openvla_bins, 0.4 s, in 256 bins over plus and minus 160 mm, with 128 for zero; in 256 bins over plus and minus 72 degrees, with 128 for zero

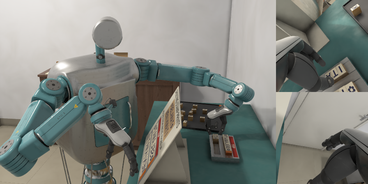R -52 213 846, 3 95 32, 71 21 -68, 96, tips 15 -12 123, 21 106 124, 4 106 125. L 348 181 1262, 4 95 32, 99 0 -13, 16, tips 15 -24 124, 16 -69 125, 6 -43 70. Base. Camera 650, -3 -95 -32

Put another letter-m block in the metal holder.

128 128 128 128 128 128 255 128 128 128 128 128 128 128 128 128 116 112 165 130 98 118 46 128 128 128 128 128 128 128 128 129 128 128 128
